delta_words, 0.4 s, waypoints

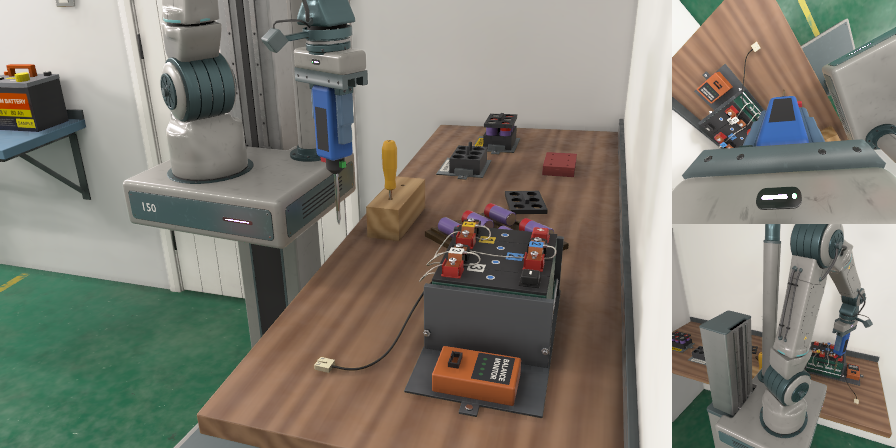R -19 265 951, 0 100 -1, -64 0 77, 42. Base. Camera 583, -2 40 92, 100 6 0

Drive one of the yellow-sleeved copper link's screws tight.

R right 141 up 10 away 40 ccw 21 close 10
